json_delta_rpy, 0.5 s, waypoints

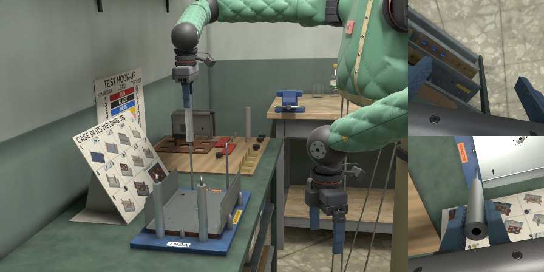R 671 -102 322, 0 0 -100, 41 91 0, 24. L 453 456 102, 0 0 -100, 0 100 0, 110. Base. Camera 871 1358 583, -16 -96 -24, -98 18 -4

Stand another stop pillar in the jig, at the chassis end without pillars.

{"right": {"position": {"x": -0.3, "y": -0.1, "z": -116.0}, "rotation": {"roll": -0.5, "pitch": 0.0, "yaw": 0.0}, "grip": 0.01}, "left": {"position": {"x": 0.0, "y": 0.3, "z": -0.1}, "rotation": {"roll": 0.1, "pitch": 0.0, "yaw": 0.0}}}
